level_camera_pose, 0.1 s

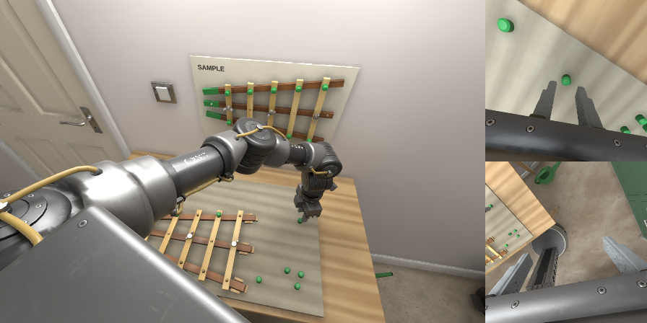R 519 243 65, 0 100 0, 84 0 -54, 110. L 222 715 408, 0 100 0, 13 0 -99, 31. Base. Head 33 47. Camera 782, 0 73 69, 100 0 0
R630561266500600500584500446110 L555679352500600500513500401031 B500500500 E500500

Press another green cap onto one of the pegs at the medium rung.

L555679352501600500513500401031
